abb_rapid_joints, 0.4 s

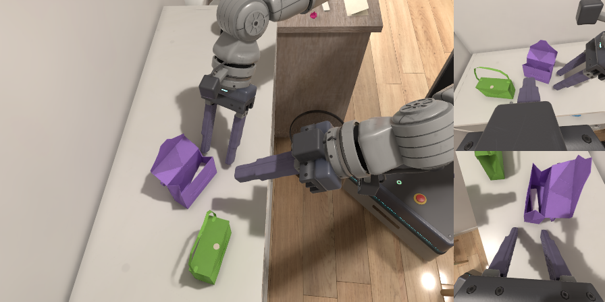R joints 6 162 187 14 -64 150, 906 -208 1075, 46 18 -87, 35 -94 0, 42. L joints -10 165 178 45 -46 -56, 925 -103 1161, 59 -62 -51, -72 -69 0, 0. Torso joints 794. Camera 1062 99 1615, -26 -46 -85, -78 62 -10
T_ROB_R: MoveAbsJ [6.1,161.6,187.4,14.4,-63.8,150.0], vmax, fine, tool0;
T_ROB_R: g_MoveTo 42.0;
T_ROB_L: MoveAbsJ [-9.7,165.4,177.7,45.2,-46.4,-55.6], vmax, fine, tool0;
T_ROB_L: g_MoveTo 0.0;
Set_torso [793.8];

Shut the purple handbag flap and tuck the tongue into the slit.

T_ROB_R: MoveAbsJ [4.9,172.3,198.0,10.7,-64.3,156.6], vmax, fine, tool0;
